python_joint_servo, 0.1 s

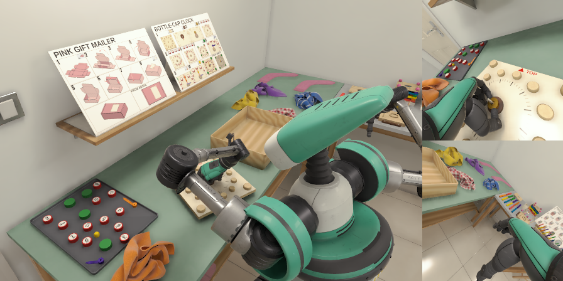R joints 125 138 -66 125 -100 95 -151, 223 -587 207, 1 2 -100, 65 -76 -1, 96, tips 15 -12 123, 21 106 124, 4 106 125, -13 107 122, -28 104 102. L joints 126 16 -113 107 74 -94 149, 526 27 40, 16 -10 -98, -56 -83 0, 12, tips 17 -27 106, 18 -64 107, 6 -44 73, -9 -40 65, -22 -39 59. Torso joints 130. Base. Camera -158 595 824, 64 -54 -55, -64 -77 1
right.servo_j([2.176, 2.416, -1.158, 2.184, -1.749, 1.665, -2.630])
right.gripper.move(0.096)
right.move_thumb(0.015, -0.012, 0.123)
right.move_index(0.021, 0.106, 0.124)
right.move_middle(0.004, 0.106, 0.125)
right.move_ring(-0.013, 0.107, 0.122)
right.move_little(-0.028, 0.104, 0.102)
left.servo_j([2.204, 0.271, -1.966, 1.859, 1.298, -1.634, 2.595])
left.gripper.move(0.012)
left.move_thumb(0.017, -0.027, 0.106)
left.move_index(0.018, -0.064, 0.107)
left.move_middle(0.006, -0.044, 0.073)
left.move_ring(-0.009, -0.040, 0.065)
left.move_little(-0.022, -0.039, 0.059)
torso.move(0.130)
base.move(0.000, 0.000, 0.000)

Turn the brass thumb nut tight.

right.servo_j([2.177, 2.416, -1.157, 2.185, -1.748, 1.666, -2.630])
left.servo_j([2.245, 0.446, -2.008, 2.034, 1.119, -1.373, 2.241])
left.gripper.move(0.000)
left.move_thumb(0.017, -0.032, 0.104)
left.move_index(0.019, -0.058, 0.105)
left.move_middle(0.006, -0.044, 0.071)
left.move_ring(-0.009, -0.040, 0.063)
left.move_little(-0.020, -0.039, 0.057)
